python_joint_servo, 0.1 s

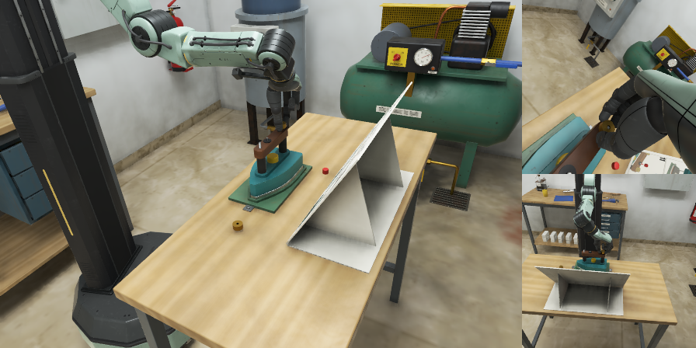R joints 16 35 58 36 -102 -100, 643 -48 981, -1 -1 -100, 2 100 -1, 15, tips 21 38 148, 31 72 149, 8 74 149, -13 48 73. Torso joints 828. Base. Camera 810 -1003 1433, -20 82 -54, 98 20 -7
arm.servo_j([0.284, 0.608, 1.015, 0.626, -1.776, -1.751])
arm.gripper.move(0.015)
arm.move_thumb(0.021, 0.038, 0.148)
arm.move_index(0.031, 0.072, 0.149)
arm.move_middle(0.008, 0.074, 0.149)
arm.move_ring(-0.013, 0.048, 0.073)
torso.move(0.828)
base.move(0.000, 0.000, 0.000)

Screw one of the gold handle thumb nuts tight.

arm.servo_j([0.303, 0.476, 1.242, 0.642, -1.647, -1.434])
arm.gripper.move(0.001)
arm.move_thumb(0.022, 0.063, 0.139)
arm.move_index(0.029, 0.060, 0.145)
arm.move_middle(0.008, 0.063, 0.144)
arm.move_ring(-0.013, 0.049, 0.070)
